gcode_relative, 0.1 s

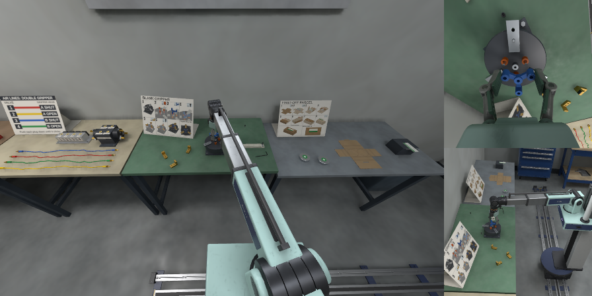R 799 200 134, 0 0 -100, -87 49 0, 63. Base. Head -1 47. Camera 35 168 821, 68 -1 -73, -2 -100 0

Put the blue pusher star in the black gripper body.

G91 G1 X-0.4 Y-0.5 Z-1.1 A0.0 B0.0 C0.0 S56.8
